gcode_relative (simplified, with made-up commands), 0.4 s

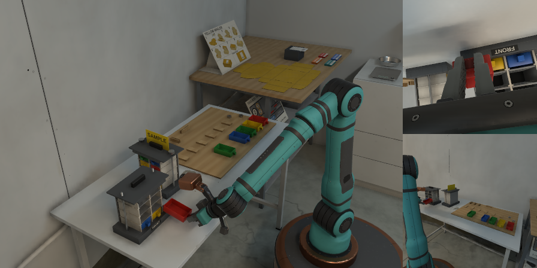R 628 307 61, 71 -28 -65, 37 93 0, 13. Base. Camera 350 1400 1045, 18 -86 -48, -98 -20 -2

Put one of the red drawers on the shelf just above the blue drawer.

G91 G1 X31.6 Y68.4 Z3.4 A-0.9 B-1.3 C0.3 S0.0
